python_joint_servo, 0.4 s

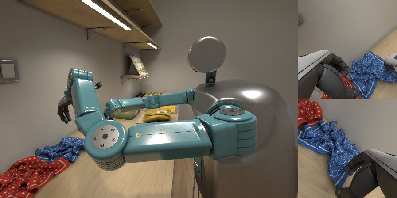R joints 91 14 -78 76 40 -77 66, 680 -53 818, 2 0 -100, 100 -7 2, 43, tips 15 17 124, 22 76 125, 4 76 125. L joints 96 21 -52 77 55 -84 39, 687 96 988, 1 -19 -98, -99 15 -4, 41, tips 15 -18 124, 21 -75 126, 4 -75 126. Torso joints 169. Base. Camera 251 617 1220, 19 -96 -22, -98 -20 1
right.servo_j([1.581, 0.246, -1.358, 1.320, 0.691, -1.351, 1.150])
right.gripper.move(0.043)
right.move_thumb(0.015, 0.017, 0.124)
right.move_index(0.022, 0.076, 0.125)
right.move_middle(0.004, 0.076, 0.125)
left.servo_j([1.677, 0.368, -0.911, 1.348, 0.963, -1.462, 0.685])
left.gripper.move(0.041)
left.move_thumb(0.015, -0.018, 0.124)
left.move_index(0.021, -0.075, 0.126)
left.move_middle(0.004, -0.075, 0.126)
torso.move(0.169)
base.move(0.000, 0.000, 0.000)

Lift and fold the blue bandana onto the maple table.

right.servo_j([1.549, 0.228, -1.369, 1.282, 0.659, -1.317, 1.162])
right.gripper.move(0.044)
left.move_thumb(0.015, -0.019, 0.125)
